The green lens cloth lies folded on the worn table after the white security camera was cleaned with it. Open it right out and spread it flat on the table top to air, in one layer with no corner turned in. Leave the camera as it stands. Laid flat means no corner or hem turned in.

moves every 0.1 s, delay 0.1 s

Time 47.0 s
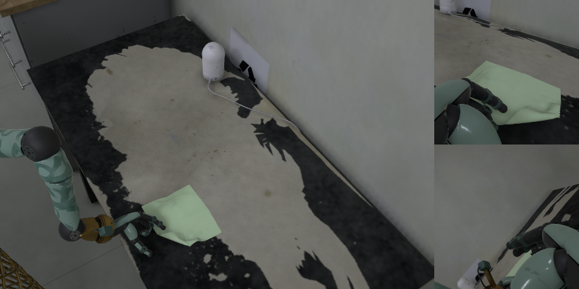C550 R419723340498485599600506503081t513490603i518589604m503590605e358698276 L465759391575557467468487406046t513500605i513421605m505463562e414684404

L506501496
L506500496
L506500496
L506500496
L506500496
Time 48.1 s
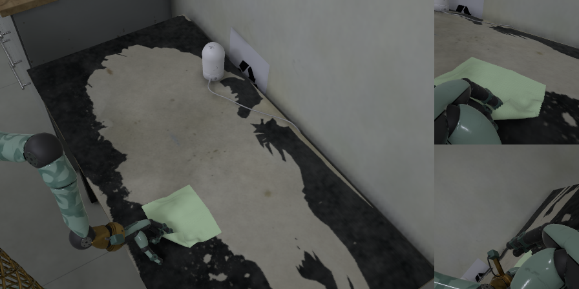C550 R419723340498485599600506503081t513490603i518589604m503590605e358698276 L471759387575557467468487406046t513500605i513421605m505463562e414687402

L500496499
L501494496
L500494493
L498494491
L496496490
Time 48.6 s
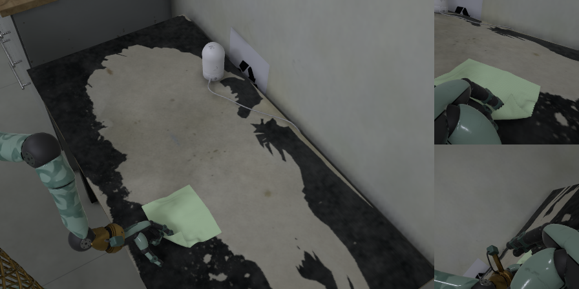C550 R419723340498485599600506503081t513490603i518589604m503590605e358698276 L471756384575557467468487406046t513500605i513421605m505463562e413686401

L495499489
L494501489
L494501488
L493499488
L493497489
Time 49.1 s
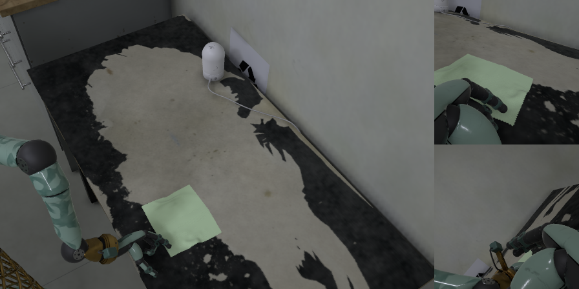C550 R419723340498485599600506503081t513490603i518589604m503590605e358698276 L468756377575557467468487406046t513500605i513421605m505463562e412687397

L494494491e500502499
L495492494e502501503
L496494498
hold
hold
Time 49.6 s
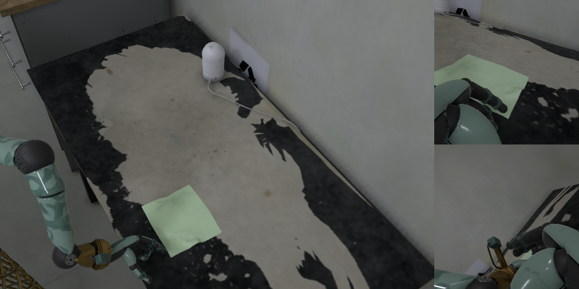C550 R419723340498485599600506503081t513490603i518589604m503590605e358698276 L466754374575557467468487406046t513500605i513421605m505463562e411686397

hold
L498493501t500502500i500498500
L496485502t500504500i500496500
L493476503t500504500i500496500
L490469504t500504500i500497500
L485465504503497499500t500504500i500497500
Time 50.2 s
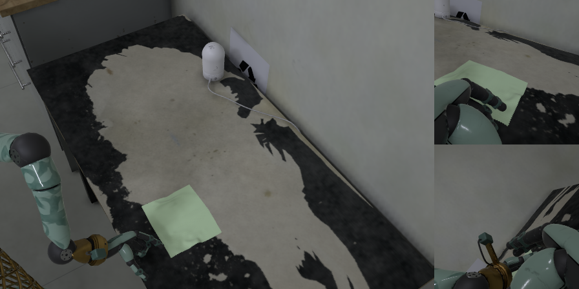C550 R419723340498485599600506503081t513490603i518589604m503590605e358698276 L464745374575557467468487406052t512505604i512416605m505463562e408678400

L482464504506495498500t500504499i500497499
L480466504506495498500t500503499i500497499
L481470504506495498500t500503499i500496499
L486479504505495499500
L491486503503497499500
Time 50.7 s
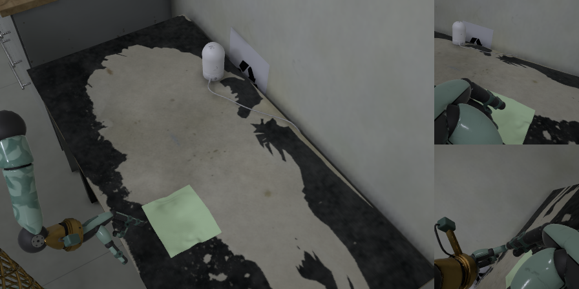C550 R419723340498485599600506503081t513490603i518589604m503590605e358698276 L455727376579558479475498403059t513510603i512412604m505463562e399667401

L495493502
hold
L499500501500499500500
hold
hold
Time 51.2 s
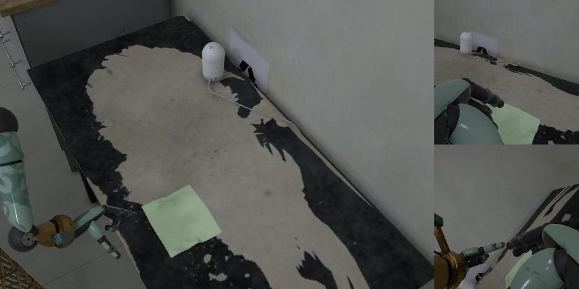C550 R419723340498485599600506503081t513490603i518589604m503590605e358698276 L453725377579558482478500402061t512510603i512411604m505463562e398667400

hold
hold
hold
hold
hold
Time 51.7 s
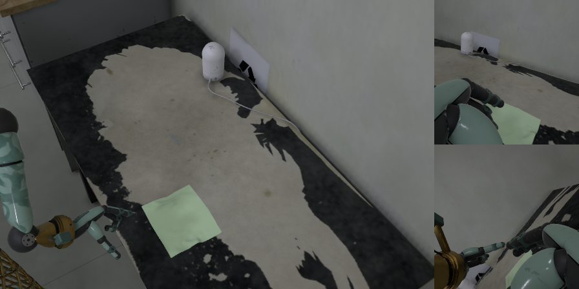C550 R419723340498485599600506503081t513490603i518589604m503590605e358698276 L453725377579558482478500402061t512510603i512411604m505463562e398667400

hold
hold
hold
hold
hold
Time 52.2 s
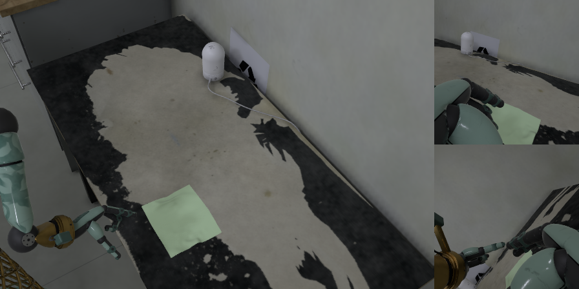C550 R419723340498485599600506503081t513490603i518589604m503590605e358698276 L453725377579558482478500402061t512510603i512411604m505463562e398667400

done
